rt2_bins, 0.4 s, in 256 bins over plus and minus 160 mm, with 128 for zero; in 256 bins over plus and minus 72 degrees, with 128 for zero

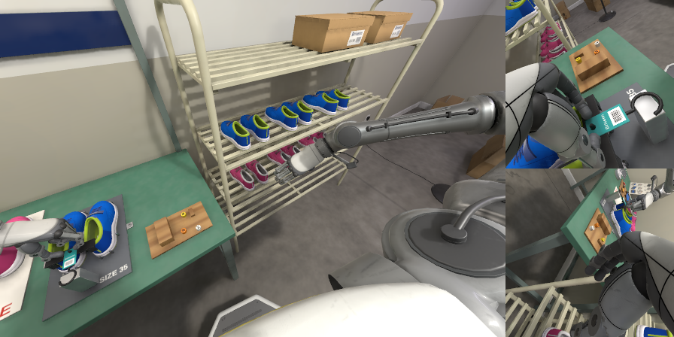R 464 -316 157, 44 8 -90, -16 99 1, 70, tips 12 8 134, 25 94 136, 6 94 136, -11 94 131. L 490 401 100, -13 -7 -99, -19 98 -5, 12, tips 16 -30 122, 18 -69 124, 7 -47 75, -11 -45 66. Base. Camera 129 -30 624, 65 -26 -72, -38 -93 0

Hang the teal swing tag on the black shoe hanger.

0 128 128 128 128 128 128 83 128 128 128 128 128 128 128 128 128 128 128 128 128 128 128 128 128 128 223 129 131 128 128 125 128 128 128 128 128 128 128 128 128 128
